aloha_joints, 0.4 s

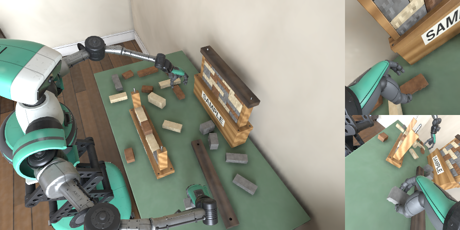R joints 102 72 -112 66 136 -75 -96, 482 -456 871, 1 -1 -100, 20 98 -1, 38, tips 15 20 124, 24 73 125, 6 73 125, -10 41 61, -21 40 55. L joints 99 29 -108 59 75 -45 43, 717 196 877, 0 0 -100, -100 -2 0, 65, tips 15 -7 125, 24 -87 126, 6 -87 125, -10 -40 66, -21 -39 59. Torso joints 237. Base. Camera 277 -719 1837, 25 58 -78, 92 -40 0
[1.719, 0.507, -1.882, 1.033, 1.307, -0.781, 0.747, 0.68, 0.015, -0.007, 0.125, 0.024, -0.087, 0.126, 0.006, -0.087, 0.125, -0.010, -0.040, 0.066, -0.021, -0.039, 0.059, 1.780, 1.259, -1.954, 1.160, 2.380, -1.300, -1.683, 0.39, 0.015, 0.020, 0.124, 0.024, 0.073, 0.125, 0.006, 0.073, 0.125, -0.010, 0.041, 0.061, -0.021, 0.040, 0.055, 0.237, 0.000, 0.000, 0.000]

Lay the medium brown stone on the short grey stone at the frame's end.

[1.717, 0.506, -1.883, 1.032, 1.306, -0.779, 0.748, 0.68, 0.015, -0.006, 0.125, 0.024, -0.087, 0.126, 0.006, -0.087, 0.125, -0.010, -0.040, 0.066, -0.021, -0.039, 0.059, 1.975, 1.316, -1.952, 1.444, 2.224, -1.123, -1.126, 0.24, 0.019, 0.058, 0.111, 0.022, 0.052, 0.119, 0.005, 0.054, 0.118, -0.010, 0.041, 0.058, -0.021, 0.040, 0.052, 0.237, 0.000, 0.000, 0.000]
